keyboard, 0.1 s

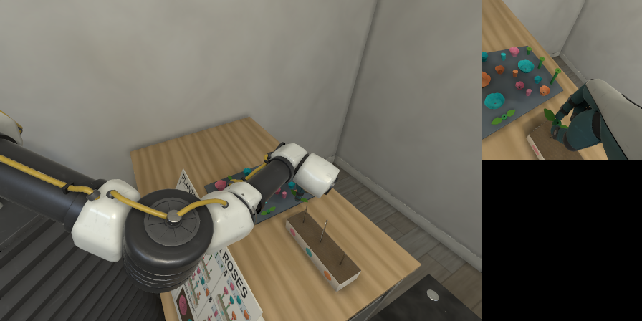R 151 516 458, -18 98 11, 55 0 83, 2, tips 15 34 124, 16 58 126, 6 43 72, -10 41 64, -21 39 58. Base. Camera 697, -3 63 77, 100 5 0

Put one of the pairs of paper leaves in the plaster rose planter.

> d4 f1 w1 e2 x2
